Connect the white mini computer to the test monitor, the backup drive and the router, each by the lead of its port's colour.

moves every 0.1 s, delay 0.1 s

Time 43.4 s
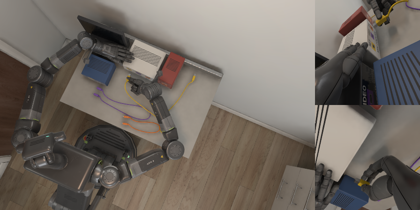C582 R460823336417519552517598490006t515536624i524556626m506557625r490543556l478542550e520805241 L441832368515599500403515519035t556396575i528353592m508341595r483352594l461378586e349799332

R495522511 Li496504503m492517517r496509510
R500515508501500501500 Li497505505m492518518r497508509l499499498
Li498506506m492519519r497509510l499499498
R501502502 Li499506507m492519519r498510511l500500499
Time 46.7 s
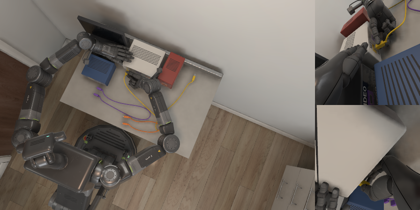C582 R460831346419515557509599487006t515536624i524556626m506557625r490543556l478542550e516809247 L441831367516599500403516518030t556396575i528357597m505346601r482356599l460377585e348799332

Li502503501r501506506
R502500504501501500500 Li501504502r501506506
Li500503502r501504503
Li500502502r501502502
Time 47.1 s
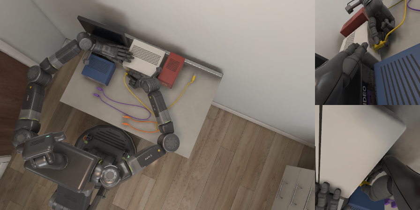C582 R460831346419517557511598486006t515536624i524556626m506557625r490543556l478542550e516808248 L441831367516599501403516518029t556396575i529358596m504346601r482356599l460377585e348799332

Li500500501m490529522
Li499502503r502502502
Li499502503m490530523
R503499505499501500500 Lm490531523
R504498509496502500500 Li499503504m490531524
R505497512494503499500 Li498503504
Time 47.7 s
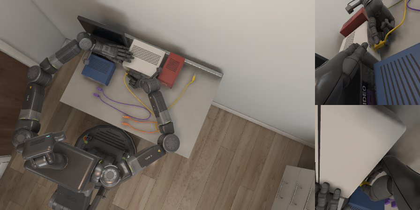C582 R460831346419517557511598485006t515536624i524556626m506557625r490543556l478542550e515808249 L441831367516599500403516518030t556396575i528357596m504345600r482356598l460377585e348799332

R507496514494504499500 Li498503505
R508496515495504499500t511552461 Li499503504
Li499503504
R505497510501502499500 Li499502503m492531523r502502503
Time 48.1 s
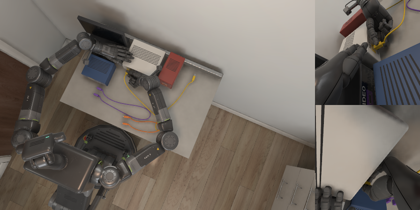C582 R461831348421523557511596476006t512537623i524557626m506559625r490543556l478542550e514806252 L441831367516599500403516518031t556396575i527357597m503345600r482356598l460377585e348799332

R502499503506499498500
R500500500508498497500
Lm492531523r502502502
R500499501502499499500 Li499503504m492530523
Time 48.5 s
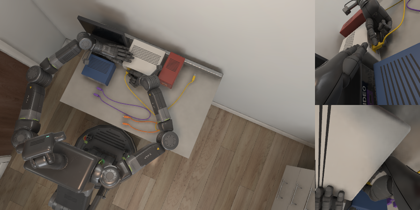C582 R461831348421522557514597481006t513537623i524557626m506559625r490543556l478542550e515806251 L441831367516599500403516518031t556396575i527356597m503346600r483356598l460377585e348799332

hold
Li499504505
Rt510551462m498472482 Li499506506
R500500502 Li499503503
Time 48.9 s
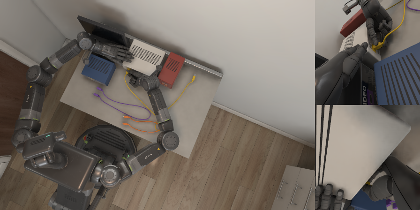C582 R461831347420522557515597483006t514537623i524557626m506559625r490543556l478542550e515806250 L441831367517599500403516519031t556396575i527356597m504346600r483356598l460377585e348799332

Li499505504r500501501
R500501502 Li499502502m492529523
Li499503503
hold
Lr500501502
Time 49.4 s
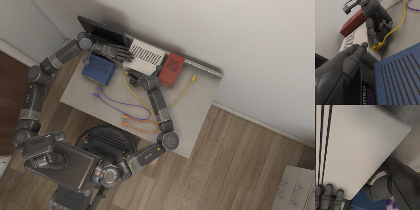C582 R461831347420522557515597483006t513537623i524557626m507558625r490543556l478542550e515806250 L441831367516599500403516518031t556396575i527356596m504345600r483355597l460377585e348799332

hold
R501501501 Lr499502502
Lr499504503
Li498504505r499503503
